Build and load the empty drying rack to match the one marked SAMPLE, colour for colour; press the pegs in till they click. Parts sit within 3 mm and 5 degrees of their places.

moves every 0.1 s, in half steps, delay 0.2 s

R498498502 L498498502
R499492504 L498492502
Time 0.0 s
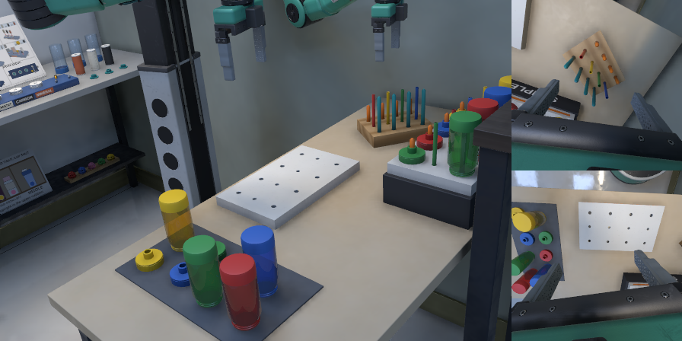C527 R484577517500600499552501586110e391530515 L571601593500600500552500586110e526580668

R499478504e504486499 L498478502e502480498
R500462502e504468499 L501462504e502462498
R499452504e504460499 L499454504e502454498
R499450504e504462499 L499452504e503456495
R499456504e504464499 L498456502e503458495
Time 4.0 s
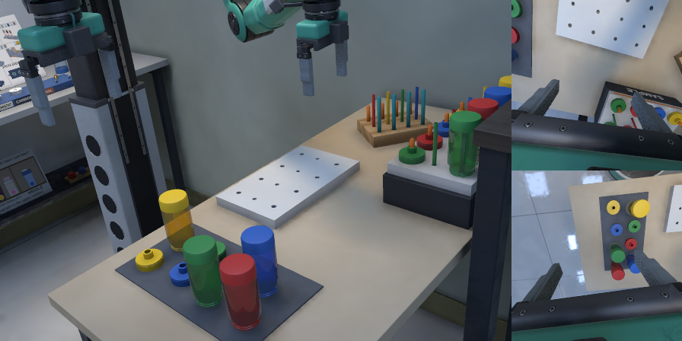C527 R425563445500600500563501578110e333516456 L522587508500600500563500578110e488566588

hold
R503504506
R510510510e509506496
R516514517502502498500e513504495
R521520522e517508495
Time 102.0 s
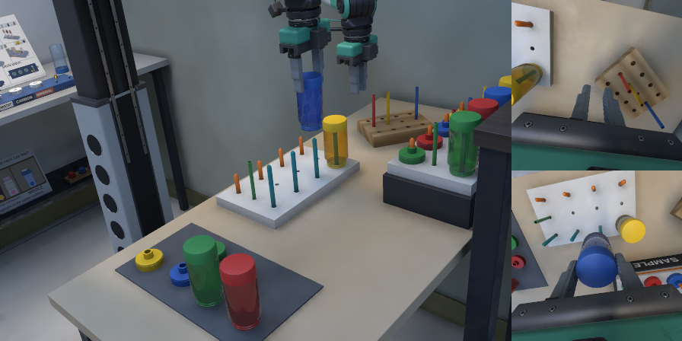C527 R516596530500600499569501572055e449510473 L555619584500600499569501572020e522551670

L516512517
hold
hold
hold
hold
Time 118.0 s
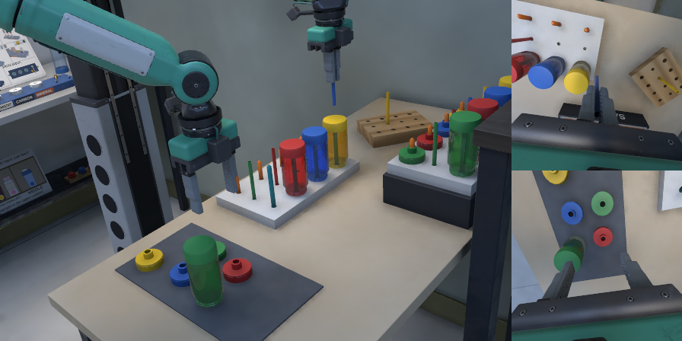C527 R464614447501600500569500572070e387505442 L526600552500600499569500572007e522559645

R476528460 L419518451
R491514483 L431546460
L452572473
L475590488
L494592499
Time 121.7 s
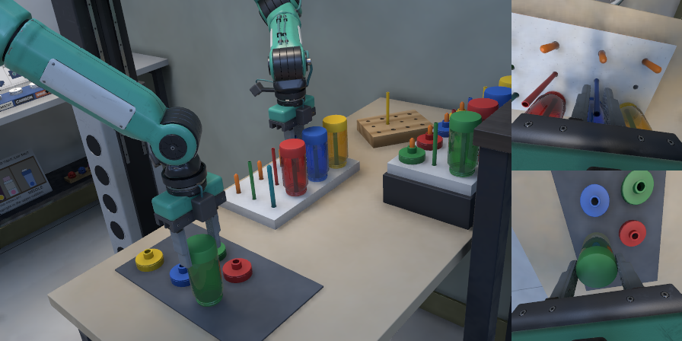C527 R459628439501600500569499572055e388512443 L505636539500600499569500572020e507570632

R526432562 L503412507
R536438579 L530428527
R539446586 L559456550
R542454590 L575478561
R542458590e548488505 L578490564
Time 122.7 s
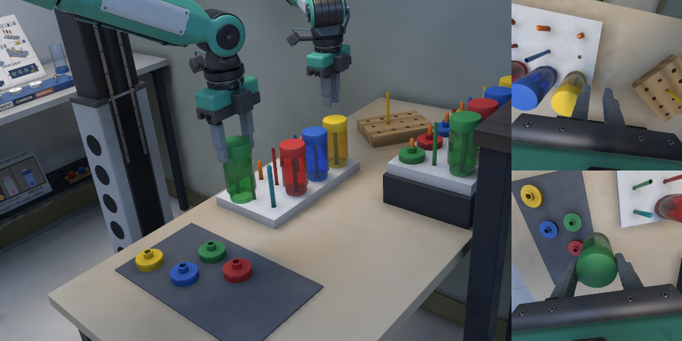C527 R479600480501600500569500572055e404503444 L534617562500600499570501572020e521558654

R540470590 L578500564
R535486577 L575500563
R526500558 L575500563
R512504532 L575504561502500500500
L572508557
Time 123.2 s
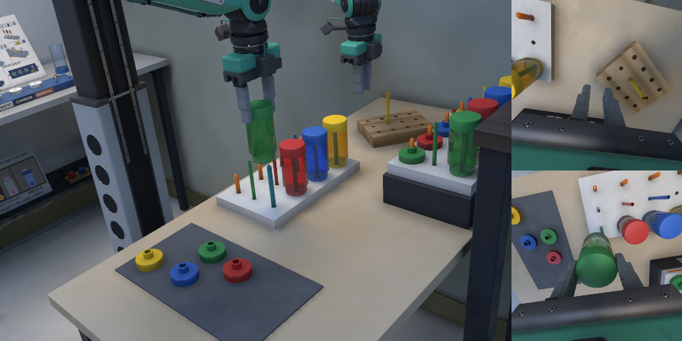C527 R489595502500600500569500572055e420504450 L556617579500600499569501572020e526549667

L558516548
L541522535
L520516519
L505504505
L498498500
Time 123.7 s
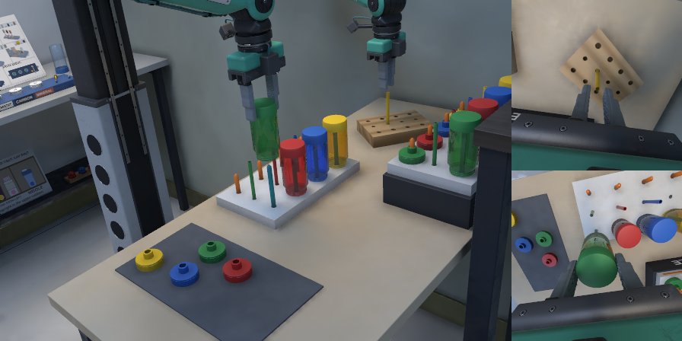C527 R490596503501600500569500572055e421504451 L570622591500600500569500572020e527546671

hold
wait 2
R496500499 L496498499
R495500497 L495498497
L495496497
R496498499
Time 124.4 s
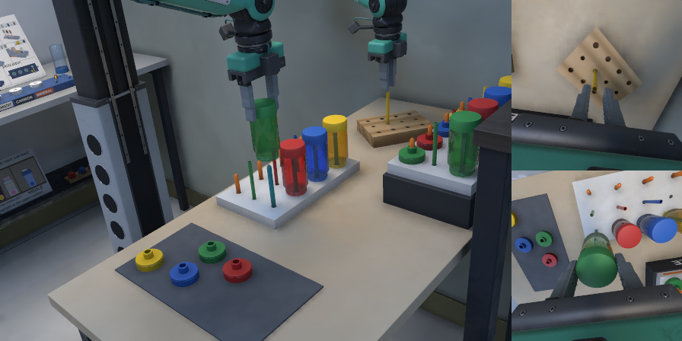C527 R490596502501600500569500572055e421505451 L570622590500600500569500572020e527546671

hold
hold
R500530500 L498514498
R502564498 L498532498
R500582498 L496552499
R498584498 L498562498
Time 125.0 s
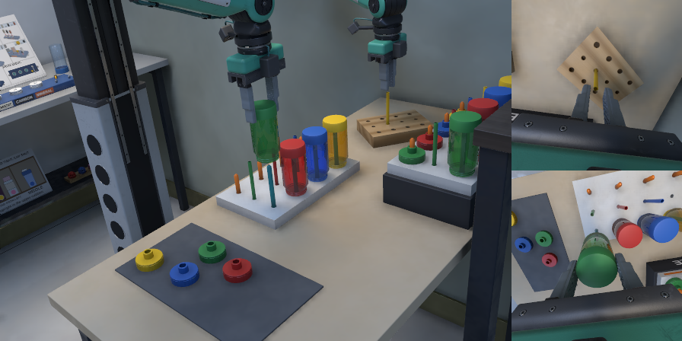C527 R490601502500600500569500572055e422509452 L570624590500600500569500572020e527547669

R496578501 L496552499
R496566501e512534520 L496532501
R498546498 L496514501
R498528500
R496516501
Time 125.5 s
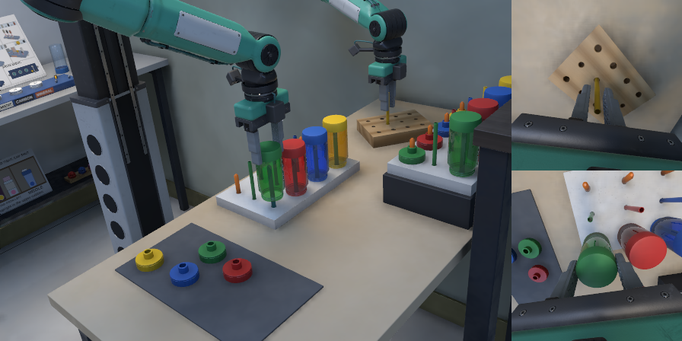C527 R490622502500600500569500572055e424519457 L570637590500600500569500572020e524552665

R496510499
hold
hold
R498500500500500500510 L498498500500500500480
R498500500500500500509
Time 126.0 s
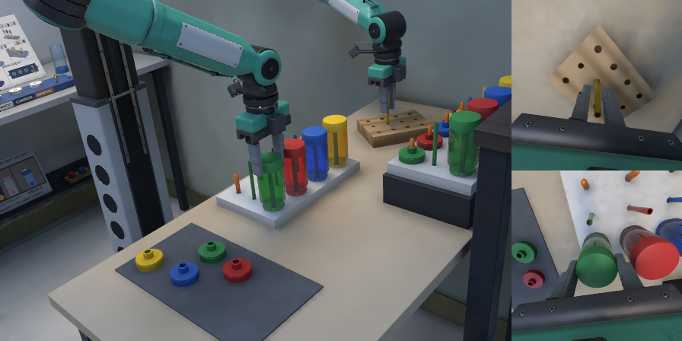C527 R490626502501600500569500572055e424521458 L570638590500600500569500572020e524552665

hold
hold
R498494500 L498492500
R498470500 L498470500
R496442499 L496444499
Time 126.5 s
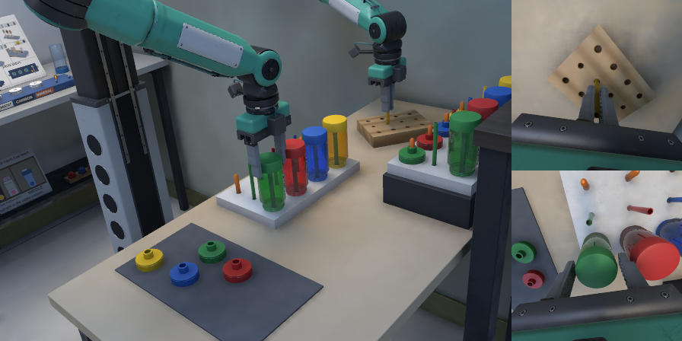C527 R490626502500600500569500572064e424521458 L570638590500600500569500572007e524551666

R489418496 L491424496
R478412492500500500468 L482418489
R448448473 L453442468e510492498
R420494456 L427472449
R409526450 L417492439
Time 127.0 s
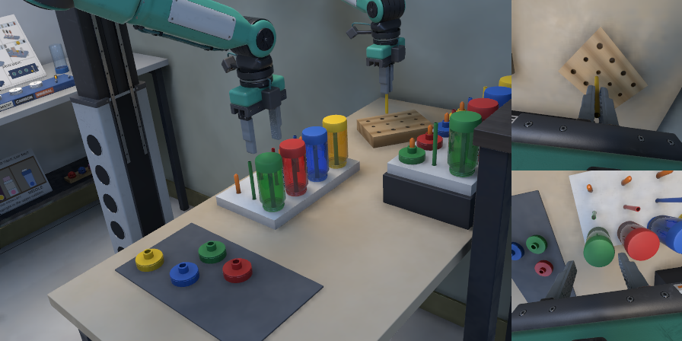C527 R487608500501600500569499572064e417510450 L567621588500600500569500572007e527547670

R409538450 L417500441
R410544454 L415506441
R414546456e434504486 L418508443
R414548458 L418508445
R416548455 L418508443
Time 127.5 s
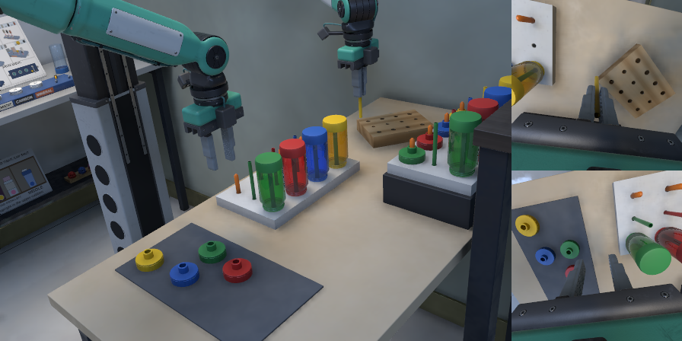C527 R463617487501600500569500572032e396511444 L545620571500600500569500572007e523555661

R414550456 L418514443
R414550456 L422518446
R418552457498500500500 L434526456498500500500
R423554460 L453530468
R437552469 L477518486
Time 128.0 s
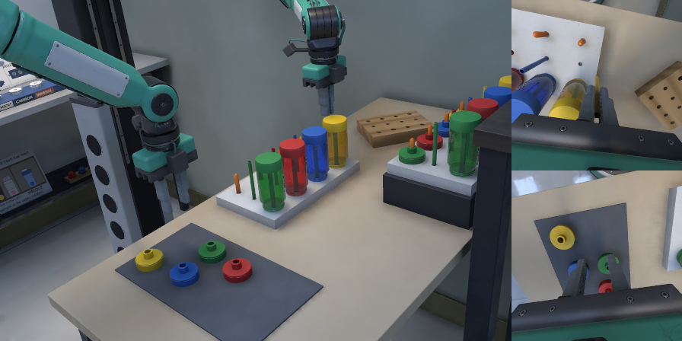C527 R440631474501600500569500572032e377513443 L523624556500600500569500572007e516564648

R457546478e491514506 L493504497
R478528490e503508504
hold
hold
hold
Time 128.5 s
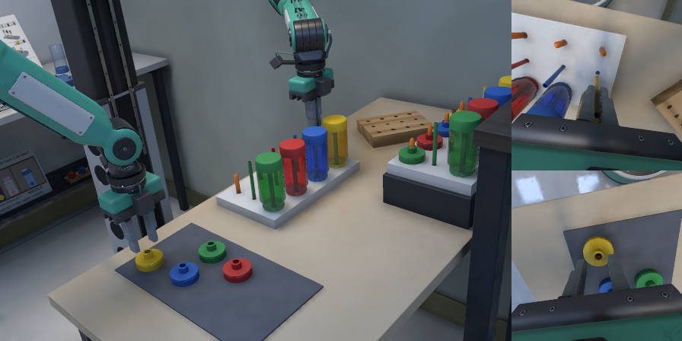C527 R427643468500600500569500572032e373516444 L518628552500600499569501572007e514565646

hold
hold
R501498504 L501498504
R503496506 L503500506
hold
hold
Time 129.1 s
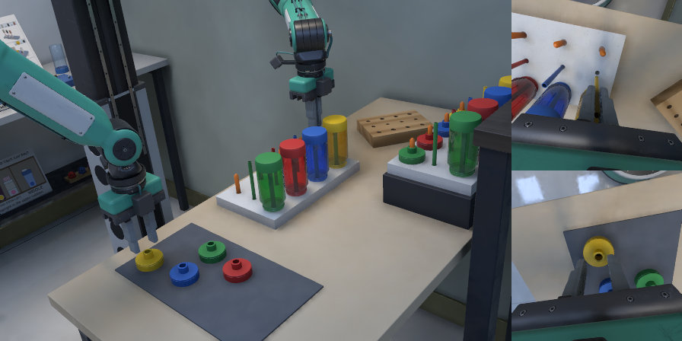C527 R427642468500600499569500572032e373516444 L519628553500600499569501572007e514565646

hold
R499512504 L496516503
R499526504 L496532503
R501528504 L496532503
R500524502 L498524502
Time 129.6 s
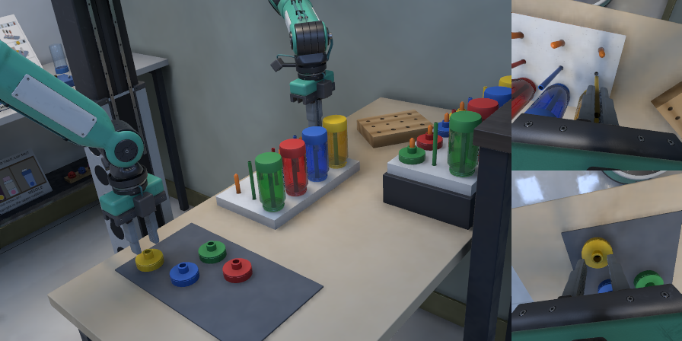C527 R428645468500600499569500572032e375518445 L518632553500600500569501572007e513566646

R498512502 L498520502
L498518502
L498516502
L500512502
L500506502
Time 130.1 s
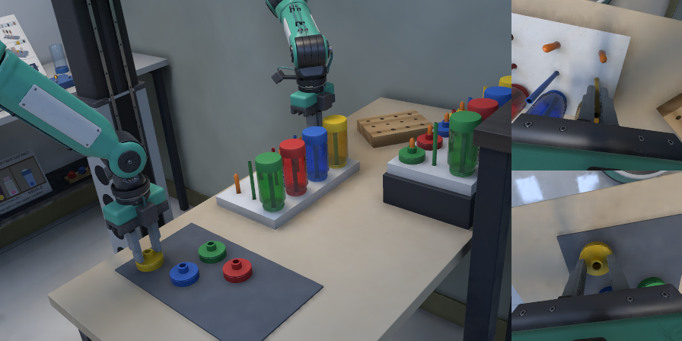C527 R428649468500600499569500572032e376520446 L518638553500600499569501572007e511567645

hold
hold
R500498502500500500468 L498498502500498500513
hold
L498500502500500500500
hold
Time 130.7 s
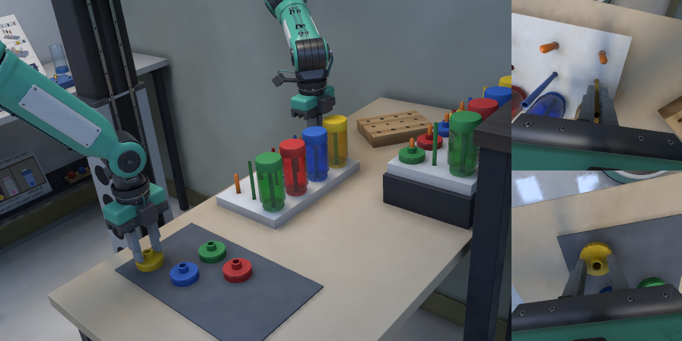C527 R428649468500600500569500572020e376520446 L518639553500600500569501573019e511568645

R498494502 L500494502e509496496
R498472502 L500472502
R501446504 L500448502
R511424514 L498426502
R520414529 L503414506
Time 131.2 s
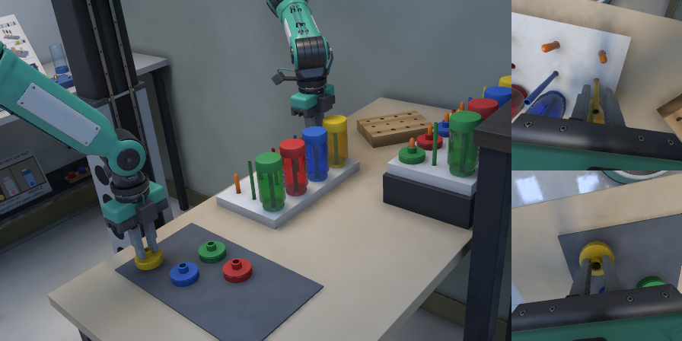C527 R428645468500600499569500572018e373516444 L518635553500600500569501572020e513566646

R537424546e517472491 L527420513
R553444561e544490496 L553436520500500500540
R563462571e561506500 L571452529
R566472575 L580464533
R566478577 L582470535
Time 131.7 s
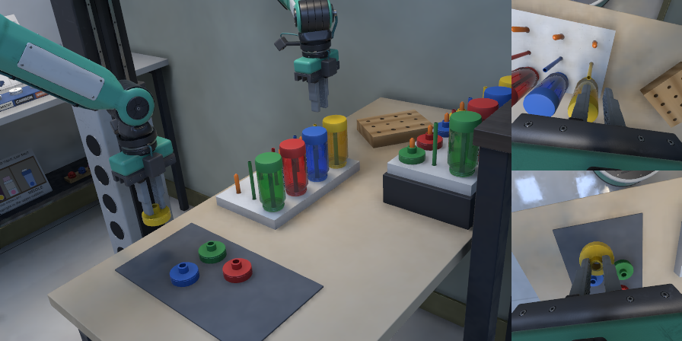C527 R437626479500600499569500572018e379511443 L526615556500600499569501572033e521560650

R562484580 L584472533502500500500
R564486579 L584476535
R564488577 L582482533
R564488577 L568498527
R564486577e586518534 L551512521
